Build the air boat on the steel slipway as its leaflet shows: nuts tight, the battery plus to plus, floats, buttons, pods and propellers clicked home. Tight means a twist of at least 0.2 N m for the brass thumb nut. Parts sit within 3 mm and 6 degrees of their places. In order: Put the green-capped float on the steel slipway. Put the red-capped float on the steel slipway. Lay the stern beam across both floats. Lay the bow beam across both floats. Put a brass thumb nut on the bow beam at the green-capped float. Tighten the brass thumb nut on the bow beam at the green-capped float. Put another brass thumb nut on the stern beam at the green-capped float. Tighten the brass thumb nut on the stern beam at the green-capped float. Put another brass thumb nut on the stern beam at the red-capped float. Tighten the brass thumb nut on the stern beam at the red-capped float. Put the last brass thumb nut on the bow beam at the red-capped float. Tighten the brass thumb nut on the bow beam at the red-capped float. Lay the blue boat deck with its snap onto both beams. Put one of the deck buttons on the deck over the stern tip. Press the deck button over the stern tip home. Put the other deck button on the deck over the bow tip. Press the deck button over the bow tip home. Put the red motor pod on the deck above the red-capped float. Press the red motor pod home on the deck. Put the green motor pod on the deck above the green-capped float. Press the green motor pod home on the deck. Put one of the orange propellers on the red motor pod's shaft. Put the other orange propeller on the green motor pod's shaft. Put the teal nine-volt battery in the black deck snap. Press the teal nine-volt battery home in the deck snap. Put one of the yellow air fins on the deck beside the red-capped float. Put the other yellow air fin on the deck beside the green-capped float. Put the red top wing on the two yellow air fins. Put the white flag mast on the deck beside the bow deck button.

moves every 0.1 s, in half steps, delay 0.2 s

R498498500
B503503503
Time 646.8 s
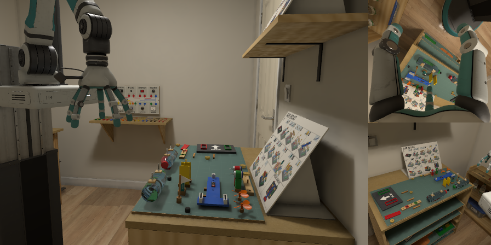C509 R438526442500600500542500591158t500410647i585472647m553573647r447573647l415472647e382397495

B509511512
R500500502 B517522523
B525533533
B532541541
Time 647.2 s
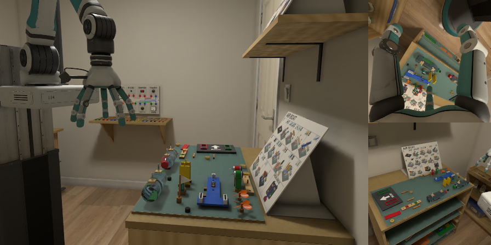C509 R442526445500600500539500592158t500410647i585472647m553573647r447573647l415472647e385397496

B536546546
B536548549
B535547548
B532543544
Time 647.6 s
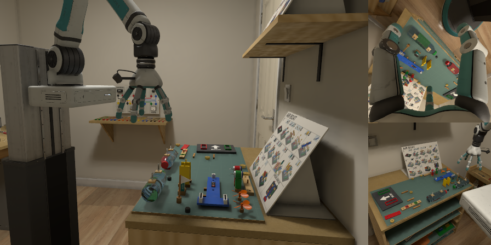C509 R473526471500600500527500596158t500410647i585472647m553573647r447573647l415472647e406397512

B528536538
B521527529
B513516518
B505506507
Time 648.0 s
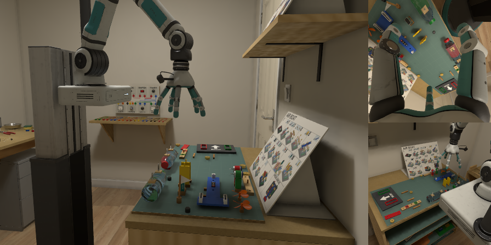C509 R498526499500600500515500599158t500410647i585472647m553573647r447573647l415472647e428397532

hold
hold
hold
hold
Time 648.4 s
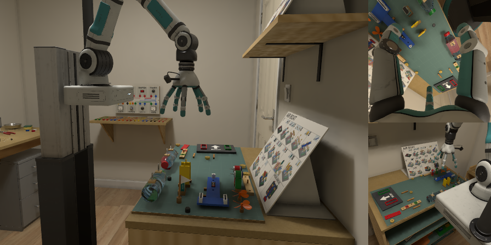C509 R501526503500600500513500599158t500410647i585472647m553573647r447573647l415472647e432397537

hold
hold
hold
hold
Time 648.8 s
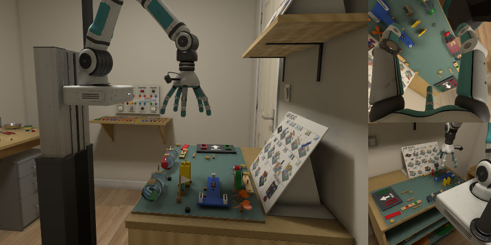C509 R502526503500600500513500599158t500410647i585472647m553573647r447573647l415472647e433397537

Ri502499499l498499499
Ri510497495l490497495
Ri519494489l481494489
Ri518494489l482494489
Ri516495489l484495489
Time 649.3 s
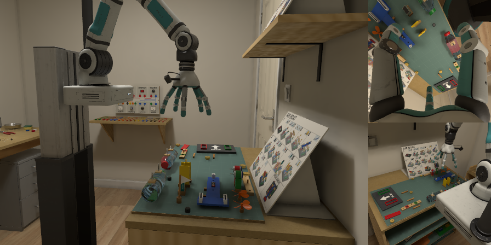C509 R502526503500600500513500599158t500410647i588471645m553573647r447573647l412471645e433397537

Ri512496491l488496491
hold
hold
R494498495500504500500
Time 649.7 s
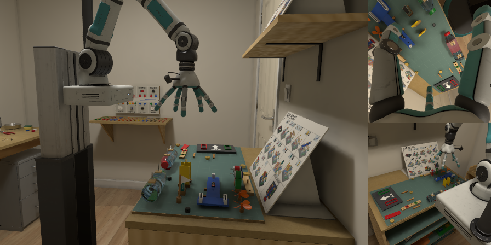C509 R502526503500600500513500599158t500410647i609464632m553573647r447573647l391464632e433397537

R485498474500522500500t500504500m498497500r502497500
R469500450500544500500t500507500m496494500r504494500
R456500427500562500500t500510500m494492500r506492500
R449502412500576500500t500510500m494492500r506492500
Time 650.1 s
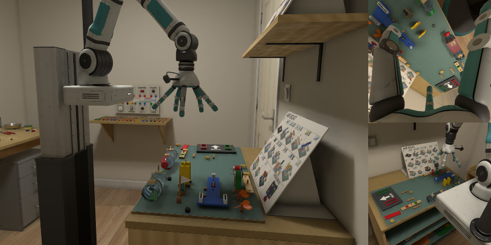C509 R501526501500600500520500598158t500411647i613463629m552572647r448572647l387463629e432397537

R446510404500584500500t500509500m494492500r506492500
R446520404498584500500t500507500m494491500r506491500
R448536406498582500500t500505500m494491500r506491500
R449558414498582500500t500505500m494491500r506491500
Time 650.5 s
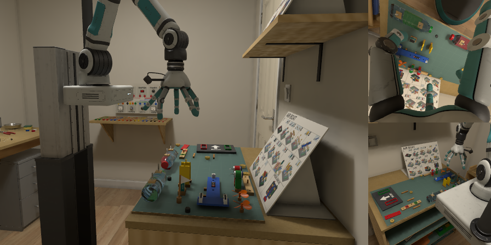C509 R490528483500600501568500573137t500424647i613463629m545562647r455562647l387463629e430398530

R459588431498574500500t500506500m493491500r507491500
R471610451498564500500t500507500m493491500r507491500
R483610474500552500500t500508500m493491500r507491500
R491592489498538500500t500508500m493491500r507491500
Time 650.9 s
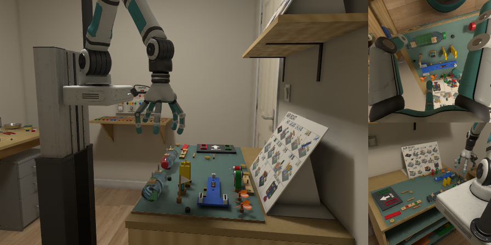C509 R480540465500600500598500521115t500431647i613463629m537551647r463551647l387463629e433404517

R496564498498524500500t500508500m493491500r507491500
R498538502498514500500t500508500m497496500r503496500
R500516502498508500500t500509500m497496500r503496500
Rt500510500
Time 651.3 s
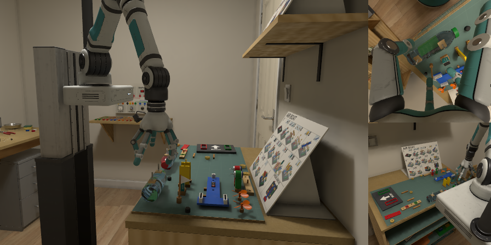C509 R477561461500600500600500490090t500441647i613463629m529540647r471540647l387463629e440415506

Rt500505500
R498498502t500505500
Rt500503499m498497499r502497499
Rt500508498i498501502m496494498r504494498l502501502
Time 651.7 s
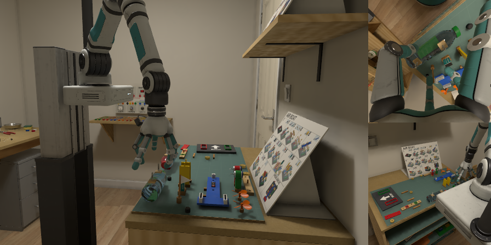C509 R478563461500600500599500487077t500451647i613463629m527537647r473537647l387463629e441416505

R496496502t500501500i500501500m500499500r500499500l501500500
R496496504t500500501i500500499m501502500r499502500l500500499
Ri501499499l499500499
R498498502i501499499
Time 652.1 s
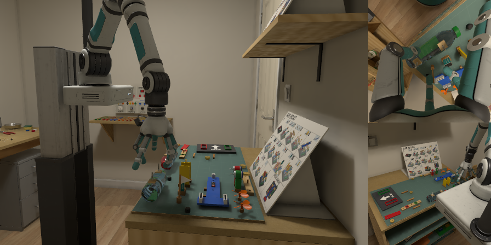C509 R477563461500600499599500487067t500457646i612464630m524533646r476533646l388464630e441416505

hold
hold
R498522500i501500499
R498544500502500500500
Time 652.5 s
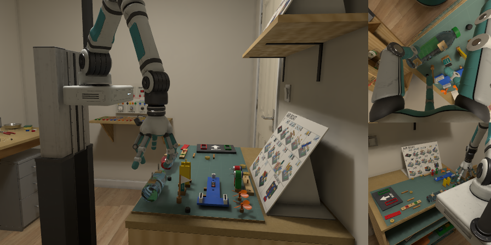C509 R477563461500600499599500487073t500455647i613463629m526536646r474536646l387464629e441416505

R498552500
R498550500
R498544502
R498534502
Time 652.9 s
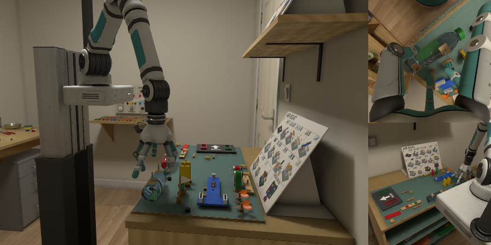C509 R477571461500600501599500487073t500455647i611464631m526536646r474536646l387464629e444421501

R498526502
R498520502
R498512502
hold
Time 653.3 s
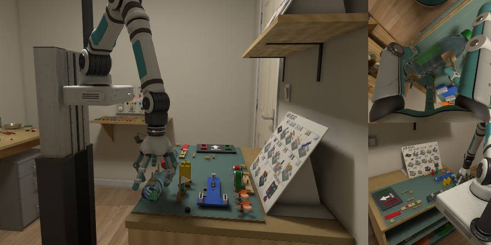C509 R477579461500600501599500487073t500455647i611464631m526536646r474536646l387464629e447427497

hold
hold
Rt500505499i501500499m499497500r501498500
Rt500506499m498496500r502496500
Rt500506499
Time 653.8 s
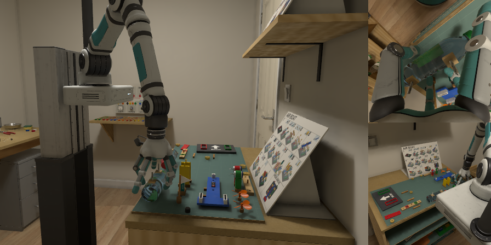C509 R477581461500600500599500487073t500455647i611464631m526536646r474536646l387464629e447428497

Rt500505500i502499498m497497500r502497500
Rt500504500m497497500r503497500
Rt500504500m497497500r503497500
Rt500504500m498497500r503497500
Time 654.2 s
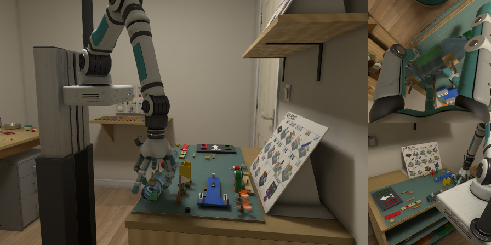C509 R477581461500600500599500487062t500463646i611464631m523532646r476532646l387464629e447428497

Rt500499500m498496500r502496500
Rt500506498m497495499r503495499l501500501
Rt500521490i498501502m489485493r510485493l505501504
Rt500534481i495502504m483477486r517477486l506502505
Rt500535478i493502506m482474483r519474483l506502505
R500490502t500535480i494502505m483473484r518473484l506502505
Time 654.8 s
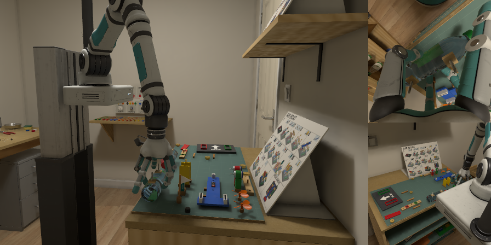C509 R477581461500600500599500487055t500466646i611464631m521529646r479529646l389464630e447428497

R500474502t500534480i494502505l506502505
R503452508i494502505r516472484l506502504
R508430521l506502504
R523422547500498500500t500533481l506502504
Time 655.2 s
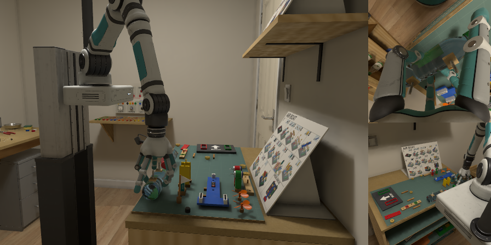C509 R477579461500600500599500487052t500468645i604466637m519529646r481530646l396466637e447426498

R540426577m484472484l507502504
R552438598l507502504
R557454607
R560468611r516472484l505502502
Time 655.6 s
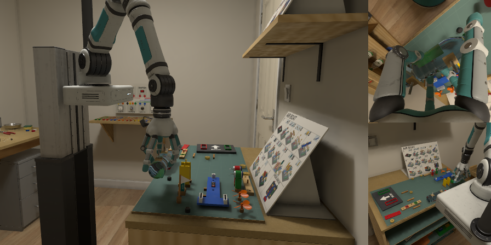C509 R483563470500600500599500488052t500468645i600468640m519529646r481529646l403469641e444415509

R560476613502498500500
R560482613
R562488613
R562490613500498498500
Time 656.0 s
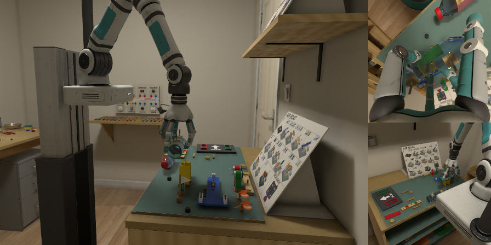C509 R496556494499600500599501488051t500468645i600468640m519529646r481529646l410471645e448409524

R562492615m485472484r515471484
R562494615
R562498613502498500500
R564500612
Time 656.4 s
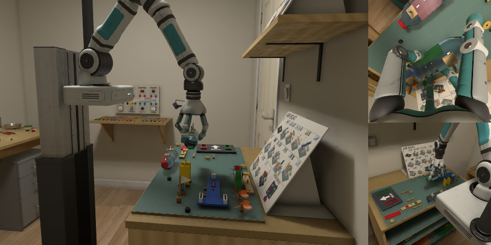C509 R511553519500600499599500489051t500468645i600468640m519528645r481529646l411471645e453408537

R562500613
R562500613502498498500
R562502611m486472484r515471484
R562504611
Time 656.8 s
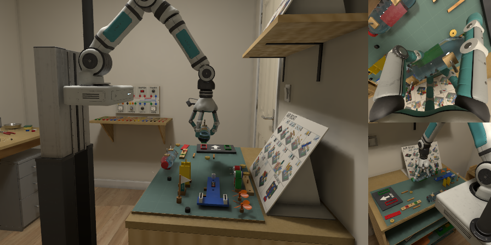C509 R525553544499600499599501490051t500468645i600468640m518528645r481529646l411471645e460412549

R562506611
R560508611502498498500
R560510611
R560516611
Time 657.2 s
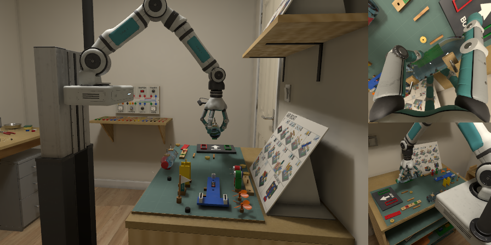C509 R539554569499600500600501491051t500467645i600468640m519528645r481528646l411471645e467420561

R561524609
R556536601502498500500t500534480m487471484r514471484
R551550590
R537560566
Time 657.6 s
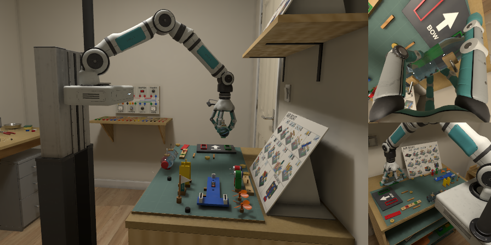C509 R554558594500600500600500491051t500467645i600468640m519528645r481528646l411471645e475434573

R516560534
R503542508
R500516498
R498500496500500498500r513470484
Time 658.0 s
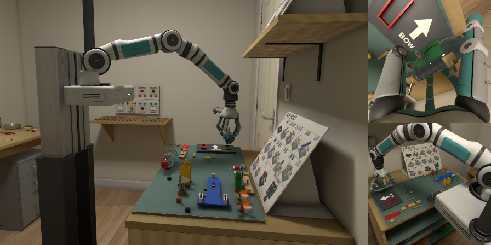C509 R562571609499600500600501492051t500467645i600468640m519528645r481528646l411471645e481452581

hold
hold
hold
hold
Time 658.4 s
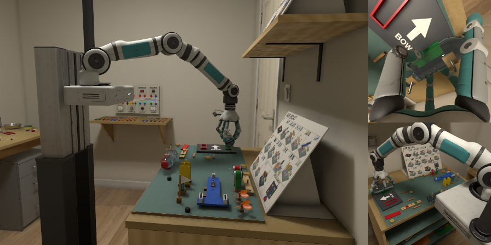C509 R562573609500600500600500492051t500467645i600468640m519528645r480528646l411471645e482454581

R498498496
hold
R496496496
Rm488471484r512470484
hold
R498500498
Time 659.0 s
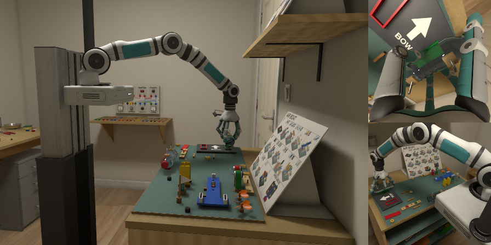C509 R562573608500600500600500492051t500467645i600468640m519528645r480528646l411471645e482454581

R496502496502500500500
R494504495504498502500
R494504495
R496506496
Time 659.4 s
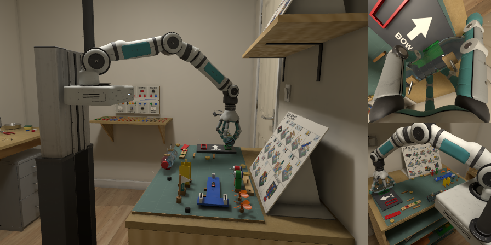C509 R562574608500600501600501492051t500467645i600468640m519528645r480528646l411471645e482454580

R498504498
R498506498
R496508500
R496510498
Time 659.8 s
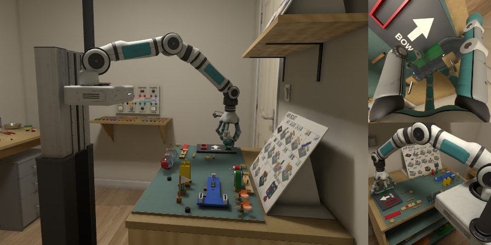C509 R562575608498600502600502493051t500467645i600468640m519528645r480528646l411471645e482455580

R498506498m489471485r511470484
hold
hold
R496510498
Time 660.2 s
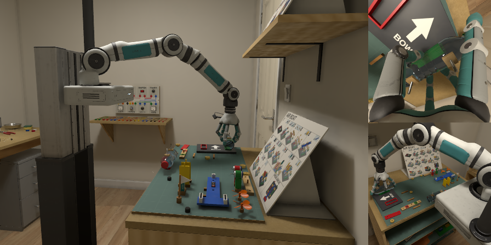C509 R562577608499600502600501493051t500467645i600468640m519528645r480528645l411471645e483456580

R496518498
R496524498
R496530498t500535479m483475484r518475484
R494532497
